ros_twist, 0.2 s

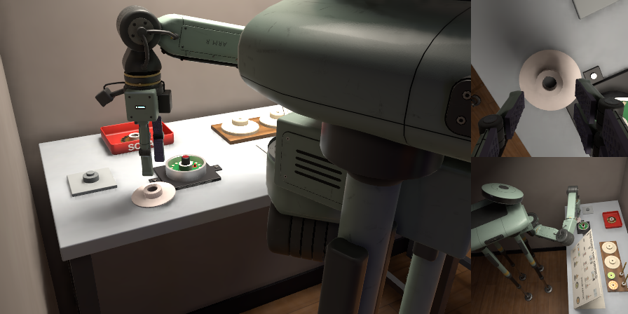R 594 -10 84, 0 0 -100, 67 -74 0, 50. Base. Camera -19 444 446, 59 -68 -43, -75 -66 1

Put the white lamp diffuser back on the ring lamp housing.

twist: {linear: {x: 0.001, y: 0.002, z: -0.015}, angular: {x: -0.05, y: 0.01, z: 0.01}}
gripper: {position: 0.050}
cmd_vel: {linear: {x: 0.000, y: 0.000}, angular: {z: 0.00}}
